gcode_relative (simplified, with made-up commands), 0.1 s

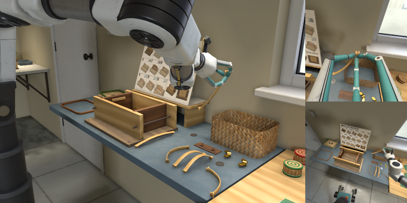R 666 -407 292, 94 1 -35, -14 -90 -40, 0, tips 0 -8 199, 4 4 199, -4 4 199. Base. Camera -230 -888 483, 69 66 -28, 69 -72 0

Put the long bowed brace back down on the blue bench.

G91 G1 X-4.5 Y4.9 Z-0.2 A4.8 B2.3 C-1.8 S5.6
